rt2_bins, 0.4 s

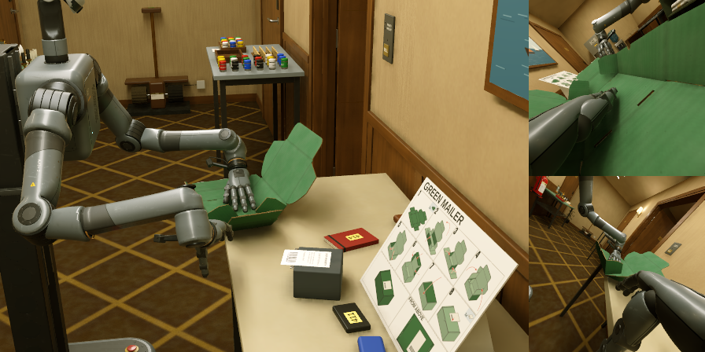R 423 -369 858, 12 32 -94, 32 88 34, 96, tips 17 -13 122, 29 106 124, 6 107 125, -18 107 121. L 531 85 766, 3 -24 -97, -3 97 -24, 29, tips 58 -103 74, 33 -144 96, 6 -153 101, -22 -144 96. Base. Camera 376 -1782 1605, 12 93 -36, 99 -14 -2

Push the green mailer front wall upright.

0 159 140 181 106 128 130 0 128 128 128 128 128 128 128 128 128 128 128 128 128 128 128 128 128 128 219 128 128 128 128 129 128 128 128 128 128 128 128 128 128 128
